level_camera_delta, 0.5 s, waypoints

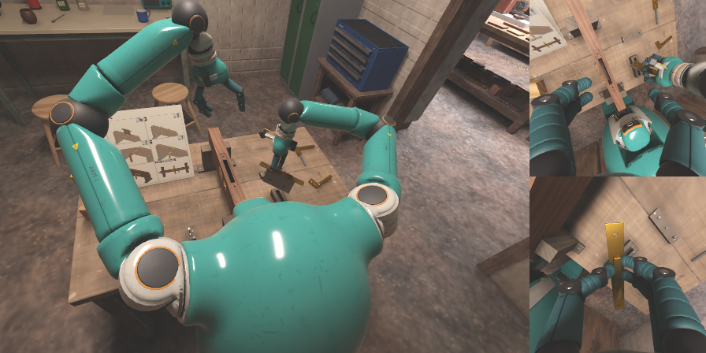R 112 643 615, -4 100 0, 38 1 93, 5, tips 0 -11 144, 12 11 147, -12 10 147. L -70 421 613, 26 96 12, 96 -26 -7, 80, tips 0 53 146, 12 -44 147, -12 -44 147. Base. Camera 856, 8 75 66, 99 -11 0

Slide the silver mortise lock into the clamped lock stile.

R469448493504428502495t500520490i500479489m500481490 L463557467531536481463t500483500i500521500m500521500 B499500500
